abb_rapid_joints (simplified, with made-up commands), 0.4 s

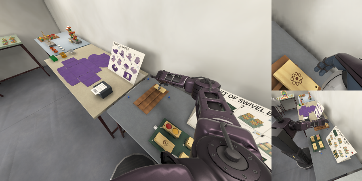R joints 67 52 -88 70 42 -68 96, 560 -419 79, 0 1 -100, 46 -89 -1, 66, tips 13 0 105, 20 78 105, 6 78 105, -8 34 55, -18 32 50. Torso joints 707. Base. Camera 125 -29 645, 62 -22 -76, -33 -94 0
MoveAbsJ [66.5,52.3,-88.3,69.7,42.5,-68.2,95.9], v10, fine, tool0;
g_MoveTo 65.6;
Set_thumb [12.9,0.0,104.8];
Set_index [20.3,78.3,105.5];
Set_middle [5.6,78.0,105.2];
Set_ring [-8.2,34.0,55.3];
Set_little [-17.9,32.4,49.7];
Set_torso [707.4];
Set_base [0.0,0.0,0.0];

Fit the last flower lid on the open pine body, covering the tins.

MoveAbsJ [65.9,51.0,-88.3,67.5,42.0,-67.8,96.5], v30, fine, tool0;
g_MoveTo 65.4;
Set_index [20.3,78.5,105.4];
Set_middle [4.8,78.1,105.2];
Set_ring [-8.2,34.0,54.6];
Set_little [-17.5,32.3,49.0];
Set_base [0.0,-0.1,0.0];
